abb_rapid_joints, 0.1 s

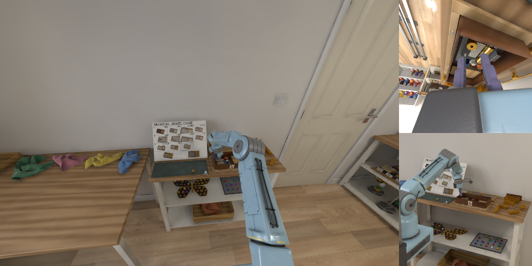R joints 12 61 27 65 -62 76 -119, 719 -36 880, 0 -23 -97, 86 51 -12, 26. Torso joints 524. Base. Camera 30 176 1535, 85 -8 -52, -10 -100 0
MoveAbsJ [11.7,61.2,26.6,64.8,-62.4,75.6,-119.5], vmax, fine, tool0;
g_MoveTo 25.7;
Set_torso [524.5];
Set_base [0.0,0.0,0.0];

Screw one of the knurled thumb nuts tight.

MoveAbsJ [16.7,62.6,33.5,64.2,-62.1,75.7,-139.5], vmax, fine, tool0;
